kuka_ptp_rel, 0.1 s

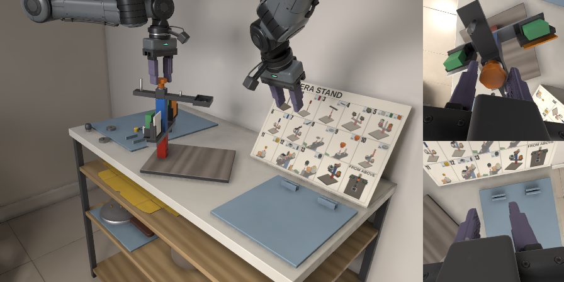R joints -11 65 -43 119 -2 -47 73, 350 -311 277, 53 0 -85, 0 -100 0, 43. L joints -8 21 -56 118 44 -98 108, 237 83 278, 0 0 -100, 100 6 0, 43. Torso joints 761. Base. Camera -359 -756 511, 65 65 -39, 72 -69 4

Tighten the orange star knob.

L: PTP_REL {A1 1.18, A2 0.33, A3 -1.67, A4 -0.27, A5 3.40, A6 -0.31, A7 8.91}
